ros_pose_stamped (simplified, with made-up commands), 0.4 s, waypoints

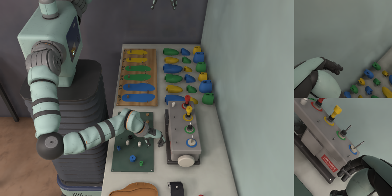R 434 -344 965, 1 -1 -100, 100 6 1, 28, tips 13 19 104, 20 60 105, 6 60 105. L 471 143 1347, 0 0 -100, -100 0 0, 81, tips 13 10 103, 18 -89 104, 3 -90 105. Base. Camera 411 -997 1873, -1 72 -70, 100 1 0
right_pose: {position: {x: 0.4340, y: -0.3445, z: 0.9648}, orientation: {x: 0.687, y: 0.726, z: -0.001, w: 0.006}}
right_gripper: {position: 0.0284}
right_thumb: {thumb_x: 0.0129, thumb_y: 0.0189, thumb_z: 0.1043}
right_index: {index_x: 0.0201, index_y: 0.0599, index_z: 0.1051}
right_middle: {middle_x: 0.0058, middle_y: 0.0599, middle_z: 0.1053}
left_pose: {position: {x: 0.4708, y: 0.1426, z: 1.3474}, orientation: {x: 0.707, y: -0.707, z: 0.000, w: 0.001}}
left_gripper: {position: 0.0806}
left_thumb: {thumb_x: 0.0127, thumb_y: 0.0103, thumb_z: 0.1033}
left_index: {index_x: 0.0178, index_y: -0.0890, index_z: 0.1043}
left_middle: {middle_x: 0.0034, middle_y: -0.0895, middle_z: 0.1053}
base: {forward: 0.0000, left: 0.0000, turn_left: 0.000}

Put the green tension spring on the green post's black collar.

right_pose: {position: {x: 0.3816, y: -0.3739, z: 0.9027}, orientation: {x: 0.616, y: 0.788, z: -0.001, w: 0.000}}
right_gripper: {position: 0.0285}
right_thumb: {thumb_x: 0.0129, thumb_y: 0.0186, thumb_z: 0.1046}
right_index: {index_x: 0.0201, index_y: 0.0598, index_z: 0.1051}
right_middle: {middle_x: 0.0058, middle_y: 0.0600, middle_z: 0.1052}
left_pose: {position: {x: 0.4707, y: 0.1422, z: 1.3475}, orientation: {x: 0.707, y: -0.707, z: -0.001, w: 0.001}}
base: {forward: 0.0000, left: 0.0001, turn_left: 0.000}
